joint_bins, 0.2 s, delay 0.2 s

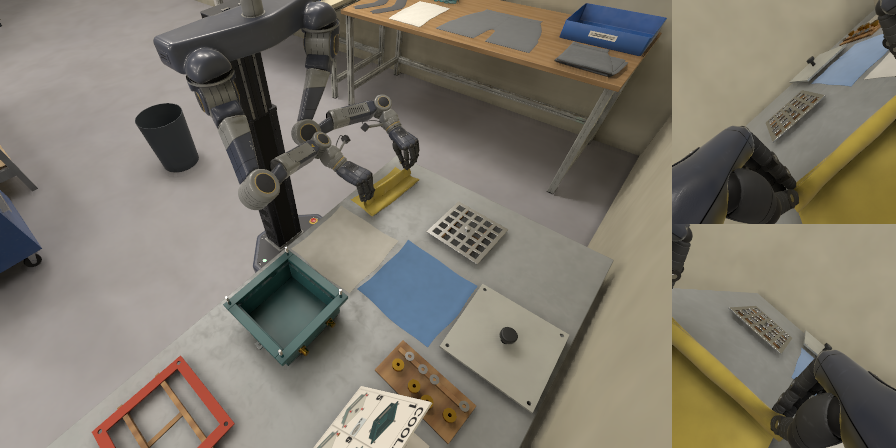R joints 16 57 -114 103 -10 -84 101, 441 38 61, 39 6 -92, 91 15 39, 0, tips 13 36 125, 17 49 125, 4 50 125, -12 47 121, -27 49 110. L joints -61 41 121 113 26 -82 -87, 450 242 60, 38 -10 -92, -89 23 -39, 0, tips 15 -37 125, 18 -51 126, 4 -48 126, -12 -47 122, -27 -49 110. Torso joints 646. Base. Camera 976 -631 916, -47 44 -76, 73 68 -5

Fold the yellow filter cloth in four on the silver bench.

126 122 120 123 117 126 136 0 128 128 128 128 128 128 128 128 128 128 128 128 128 128 128 119 122 142 122 145 129 119 0 128 128 128 128 128 128 128 128 128 128 128 128 128 128 128 128 128 128 128
